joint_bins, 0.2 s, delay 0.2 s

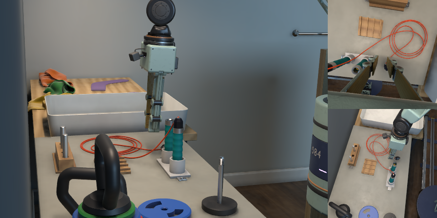R joints 15 34 126 2 16 -16, 631 -158 109, 6 -1 -100, -1 -100 1, 35. Torso joints 152. Camera 999 1249 494, -27 -94 -23, -96 27 2

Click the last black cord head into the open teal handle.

127 135 120 114 145 119 51 128
